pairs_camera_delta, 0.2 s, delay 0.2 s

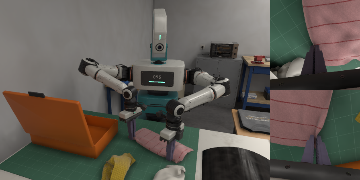R -15 258 1083, 4 95 32, -67 27 -70, 7. L 162 315 921, -2 93 37, 66 -27 70, 2. Base. Camera 629, -1 -94 -34

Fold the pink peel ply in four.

R: position x=+0 y=-11 z=-3 rotation rx=+0.6 ry=-0.1 rz=+0.2 grip=-6 | L: position x=+2 y=-10 z=-4 rotation rx=+0.5 ry=-0.1 rz=+0.1 grip=-2 | base forward=+0 left=+0 turn_left=+0.0
